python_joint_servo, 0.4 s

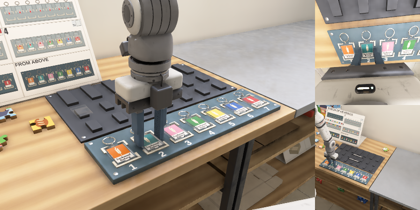R joints -15 31 132 0 17 -7, 429 98 16, 0 0 -100, 36 -93 0, 34. Torso joints 483. Camera 0 197 317, 85 -23 -47, -24 -97 2
arm.servo_j([-0.260, 0.542, 2.305, 0.003, 0.298, -0.114])
arm.gripper.move(0.034)
torso.move(0.483)

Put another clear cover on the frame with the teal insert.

arm.servo_j([-0.260, 0.544, 2.305, 0.002, 0.296, -0.114])
arm.gripper.move(0.044)
